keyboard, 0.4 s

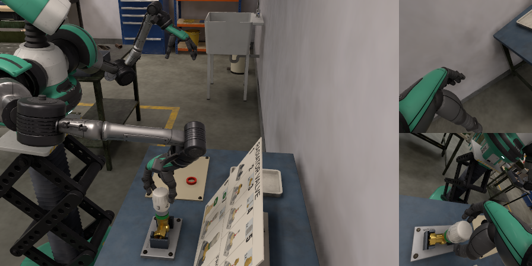R -103 575 721, 0 100 0, -78 -1 63, 56, tips 15 11 124, 24 82 126, 6 82 125, -10 41 65, -22 39 59. L -83 427 1469, 0 100 0, -99 0 11, 96, tips 15 12 123, 21 -106 124, 4 -106 125, -13 -107 122, -28 -104 102. Base. Camera 726, 0 48 88, 100 0 0

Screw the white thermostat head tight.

R> a1 q47 x1 ring 0 -1 1 little 1 0 0
